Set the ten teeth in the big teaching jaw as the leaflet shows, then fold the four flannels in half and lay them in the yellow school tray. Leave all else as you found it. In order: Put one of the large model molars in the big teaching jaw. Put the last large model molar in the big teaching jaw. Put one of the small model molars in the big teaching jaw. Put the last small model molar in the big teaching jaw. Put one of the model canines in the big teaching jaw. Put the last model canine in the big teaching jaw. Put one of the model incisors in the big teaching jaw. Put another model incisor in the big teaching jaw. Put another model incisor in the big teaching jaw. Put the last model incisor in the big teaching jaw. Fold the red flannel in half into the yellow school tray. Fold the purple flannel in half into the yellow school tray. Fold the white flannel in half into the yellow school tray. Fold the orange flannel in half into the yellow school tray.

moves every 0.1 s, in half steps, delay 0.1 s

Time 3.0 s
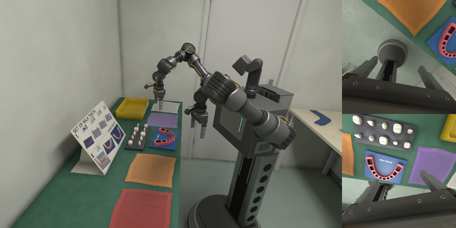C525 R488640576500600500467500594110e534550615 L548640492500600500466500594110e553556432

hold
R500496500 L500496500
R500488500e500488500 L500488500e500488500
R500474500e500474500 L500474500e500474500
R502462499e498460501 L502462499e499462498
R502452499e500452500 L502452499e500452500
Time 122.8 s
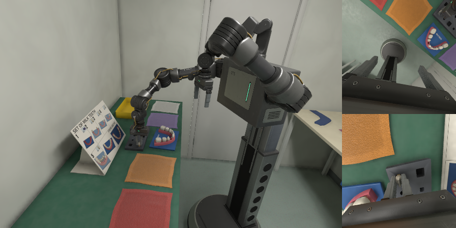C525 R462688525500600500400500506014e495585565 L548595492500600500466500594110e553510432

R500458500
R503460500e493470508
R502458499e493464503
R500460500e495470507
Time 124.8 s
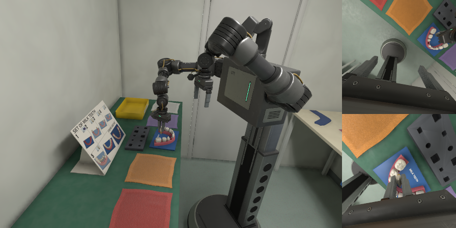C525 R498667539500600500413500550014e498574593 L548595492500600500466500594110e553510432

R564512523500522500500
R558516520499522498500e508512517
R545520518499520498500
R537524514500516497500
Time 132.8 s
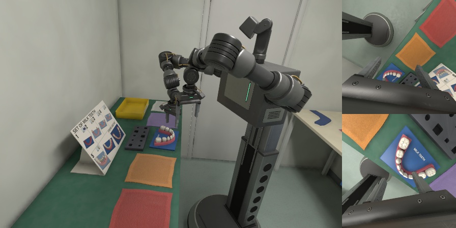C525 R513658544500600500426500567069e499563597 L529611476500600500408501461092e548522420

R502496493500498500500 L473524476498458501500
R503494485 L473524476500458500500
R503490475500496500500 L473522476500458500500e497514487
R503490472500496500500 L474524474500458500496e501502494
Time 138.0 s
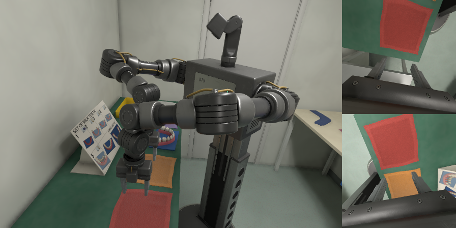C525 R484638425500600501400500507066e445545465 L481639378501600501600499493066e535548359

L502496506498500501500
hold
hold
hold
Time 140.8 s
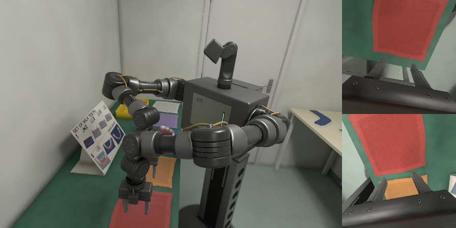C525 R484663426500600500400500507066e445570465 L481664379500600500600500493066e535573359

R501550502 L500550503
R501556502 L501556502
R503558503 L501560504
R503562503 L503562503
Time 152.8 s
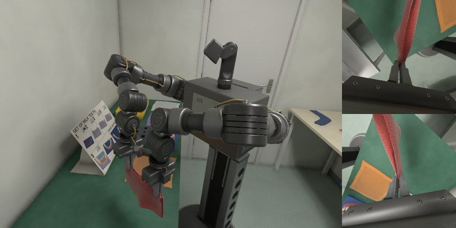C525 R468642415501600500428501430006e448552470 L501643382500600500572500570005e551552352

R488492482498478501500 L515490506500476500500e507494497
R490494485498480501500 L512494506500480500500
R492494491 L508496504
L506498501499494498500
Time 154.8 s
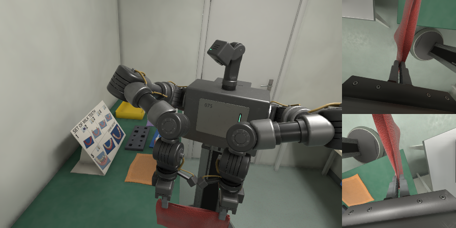C525 R511641366500600500484500401006e469550413 L557641359499600501516499599005e611551353

L503498500499500498500 B499500576
B499500572
R497498500 B499501565
B499501558
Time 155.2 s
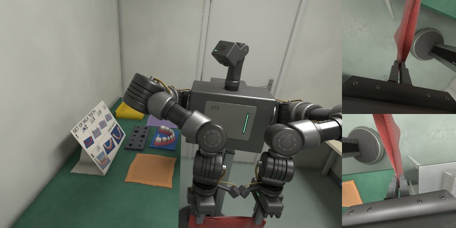C525 R537641355501600500506500400006e486550390 L583641357499600500495500600005e638550363

B499501549
L501500502 B499501539
R494500499 B499501529
L498500501 B499501517
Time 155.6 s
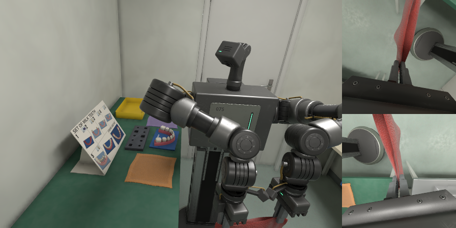C525 R554641350500600500520500402006e501550377 L600641359499600500481500598005e655550374

R493500501 B498501506
B494501501
B486501500
B477501503
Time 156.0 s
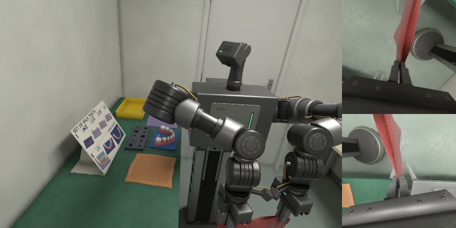C525 R555641351501600501521500402006e503550376 L601641360499600500480500598005e657551377

R498496504498500501500 B468500507
R499496506 B460500511
B452499511
B446499510
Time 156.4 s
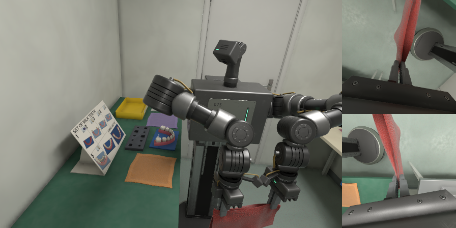C525 R554641366500600500519500402006e502550390 L600641375499600500481500598005e656551388

B441499509
B436499507
B432498507
B429498507
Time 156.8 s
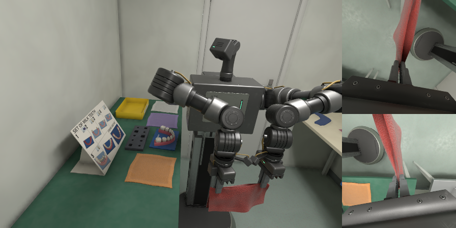C525 R555641391500600500520500402006e503550413 L601641400499600500480500598005e657551413

B426498505
B426498502
B427498502
R496500498500500500500 B429498500
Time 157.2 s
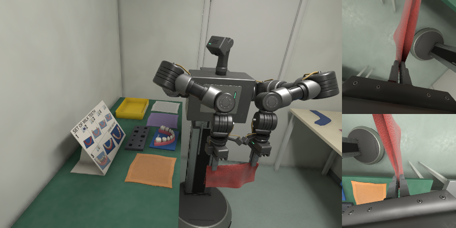C525 R557641421500600500521500402006e504550443 L602641431499600500479500598005e658551444

B432498499
B436498498
B441499497
B446499496
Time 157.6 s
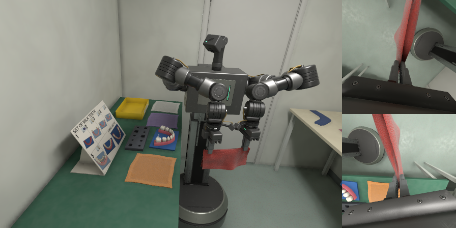C525 R557641449501600500522500402006e504550471 L603641460499600500479500598005e659551473

B453499497
B460499498
B468499497
B477499497
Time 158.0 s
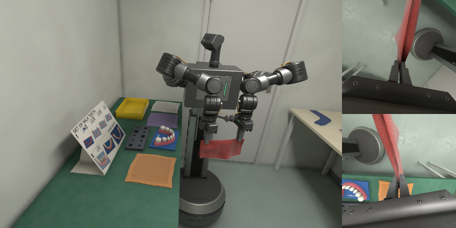C525 R557640469501600500521500402006e504550491 L602641479499600500479500598005e658551493

B487499498
L502502496 B495499499
B499499497
B500499493
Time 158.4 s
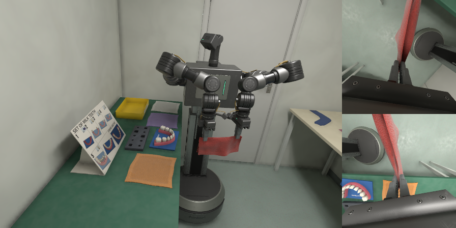C525 R555641474501600500520500402006e503550499 L601641483499600500480500598005e657551499

B500499488
B500499481
B500499474
L500500500 B500499468
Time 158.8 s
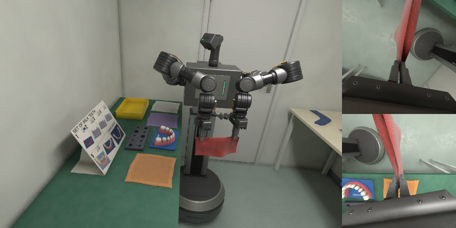C525 R550641474501600500516500401006e499550501 L596641482499600500484500599005e654551496

B500499462
R496500498 L500500500 B500499457
R496500501 B500499452
B500499447
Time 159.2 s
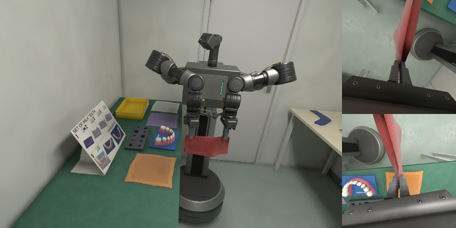C525 R535641478501600500505500400006e489550510 L582641480499600500495500600005e642551489

B500499441
B499499436
B499499433
L501500502 B499499429
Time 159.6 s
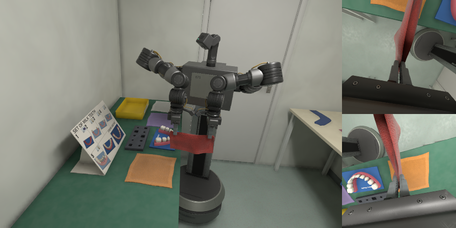C525 R514641487501600500488500401006e474550526 L561641481500600500512500599005e622551480

B500499425
R496500501 B500499422
R496500501 B499499420
B499499418
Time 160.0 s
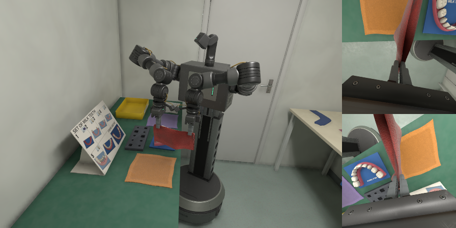C525 R490641504501600500467500406006e460550550 L534641488500600500533500594005e594551473

B499499414
B499499414
B499499412
B499499410
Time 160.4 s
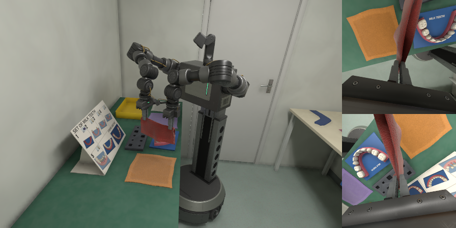C525 R469641529501600500445500417006e451550580 L508641502500600500555500583005e562551473

B499498411
B499498411
L503498500 B499498411
B499498412
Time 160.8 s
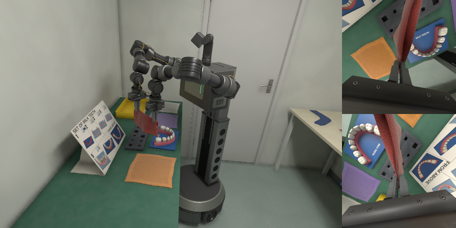C525 R453641559501600500425500434006e450550614 L484641524500600500575500566005e529551481

B499498413
B498498415
B498498417
B498498419
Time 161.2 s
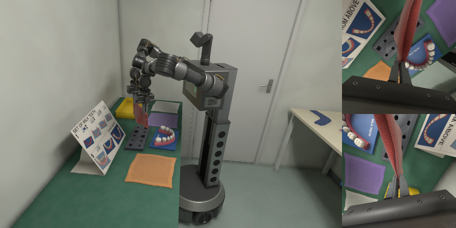C525 R446641592501600500411500455006e456550645 L467641549500600500589500545005e500551497

B498498421
L502500499 B498498425
L502500499500502500500 B498497427
B498497432
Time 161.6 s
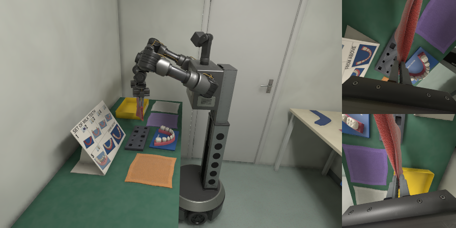C525 R447641621500600499403500476006e469550672 L458641576500600500597500524005e478551518

B498497436
B499497440
L502500496 B499497444
B499497450
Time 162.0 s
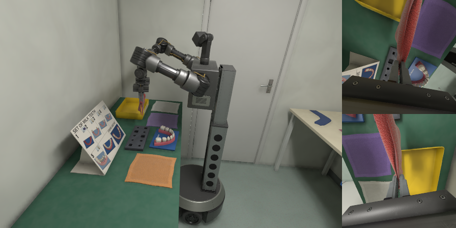C525 R453641645500600499400500495006e485550691 L455641598500600500600500505005e464551538

R499500498 B499497456
B499497460
B499497466
B499497471
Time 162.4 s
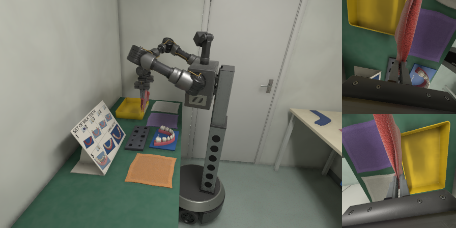C525 R459641660500600499400500507006e497550702 L456641613500600500600500493005e456551553

B500497477
L500500497 B500497483
R499498498 L499500496 B500497490
hold
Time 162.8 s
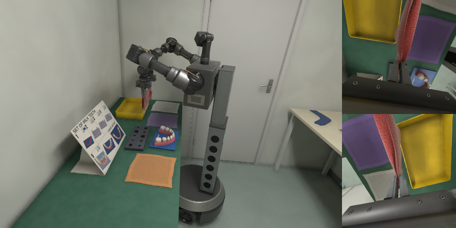C525 R463641667500600499401500513006e505550708 L457641621500600500599500486005e453551562

R500498497
hold
hold
hold
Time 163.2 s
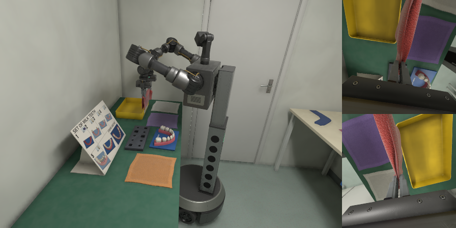C525 R464641667500600500401500514006e506550708 L457641620500600500599500486005e453551563

R500500500500500500500 L500500500500500500500 B500500500
hold
hold
hold
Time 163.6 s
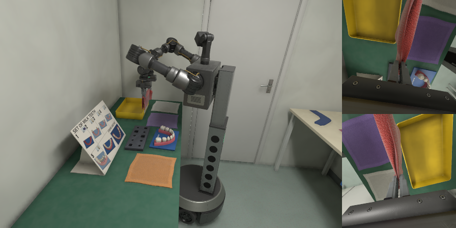C525 R464641667500600499401500513006e506550708 L457641621500600501599500487005e453551562

hold
hold
hold
hold
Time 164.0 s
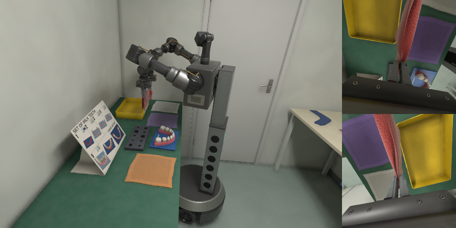C525 R464641667500600499401500513006e506550708 L457641621500600501599500487005e453551562

hold
hold
hold
hold
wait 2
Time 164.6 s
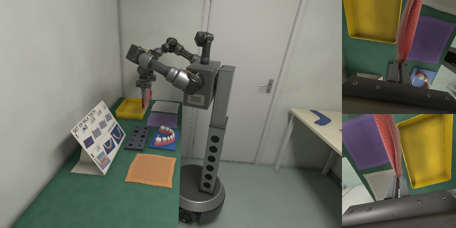C525 R464641667500600499401500513006e506550708 L457641621500600501599500487005e453551562

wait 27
R497500503 L497500503
R475502517502500506500 L477502516499500506500
R451506532503500510500 L455506531499500511500
R434510543503500516500 L439508542500498516500
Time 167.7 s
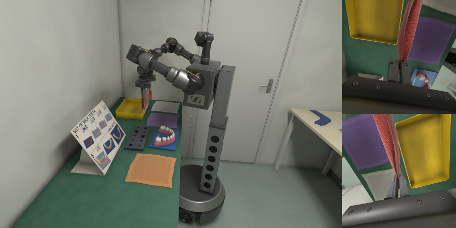C525 R461641669498600500401498513006e506551708 L454641622499600501599502487005e453551563

R431510545503498516500 L436508544501498517500
R431508545503498516500 L436508544503498516500
R431506542503498516500 L437508543504498517500
R431508542501498517500 L437508543502498519500
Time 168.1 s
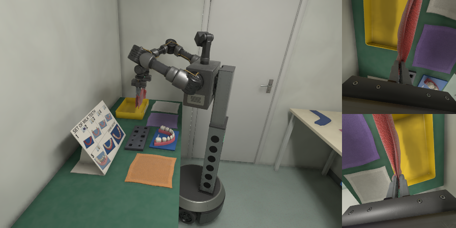C525 R448643677489599501401489511006e505553708 L442643631489599501599511489005e454553571

R430508544501498517500e495514504 L437508543502498519500e513508548
R431508545501498517500e496512501 L436508544501498517500e515508550
R431508545504498517500 L436508544501496517500
R433508544504496517500 L436508544502496519500
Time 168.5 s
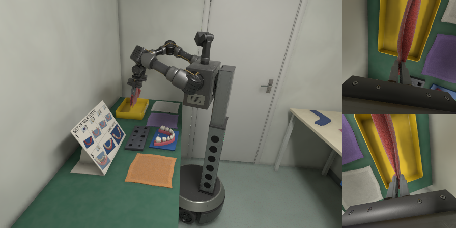C525 R435645685479598502403479510006e503556709 L431645639479598502597521490005e456555580

R431508542502496519500 L436508544502496519500
R431508542501496517500 L436508544502498519500
R430512541501498517500 L434512543501498517500
R429530529502498519500 L433532531502498519500
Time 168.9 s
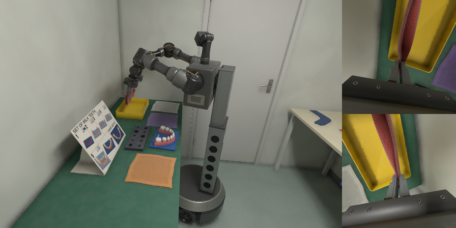C525 R422646694469595502405469507006e501561708 L419646647469595502595531493005e459559589

R430552515502500519500 L430552515502498519500
R441566504501500514500 L440568505501500514500
R456570500 L454570501
R476570499 L476570502501500504500
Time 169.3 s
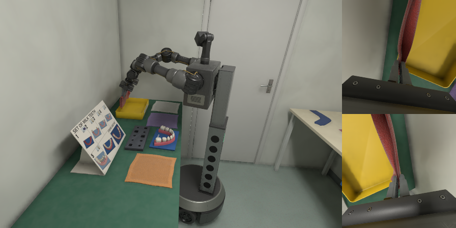C525 R410656697461592503408460506006e497572705 L407656650461592503592539493005e460569596

R493566501 L491566502
R500542500 L501544502
R503518500
hold
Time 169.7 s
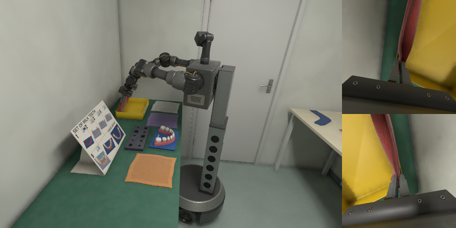C525 R408667697460592503409460506006e495582702 L405667650460592503591540494005e459579598

hold
R499498498
hold
hold
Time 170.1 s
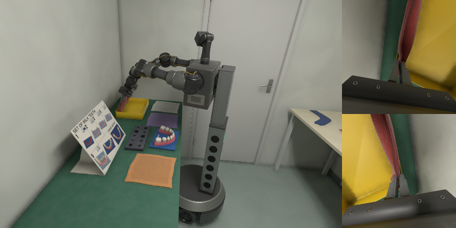C525 R408667697460592503409460506006e495582702 L405667650460592503591540494005e459579598

hold
hold
R500498500500500503500 L500500500
hold
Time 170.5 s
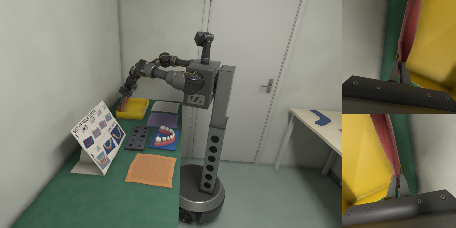C525 R408667697460592503409460506006e495582702 L405667650460592503591540494005e459579598

hold
hold
hold
hold
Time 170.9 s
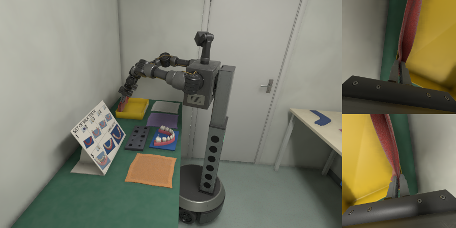C525 R408667697459591503409459506006e495582702 L405667650460592503591540494005e459579598

hold
hold
hold
hold
